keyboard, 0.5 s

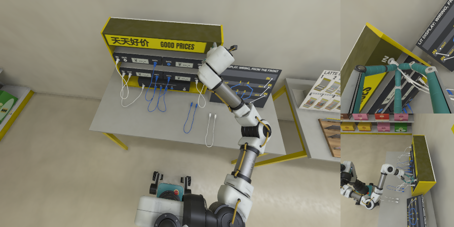R 227 537 636, 15 60 78, -1 79 -61, 4, tips 0 -7 196, 8 6 199, -7 6 199. Base. Camera 959, 0 89 46, 100 0 0

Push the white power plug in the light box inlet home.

> w3 k1 l10 x1
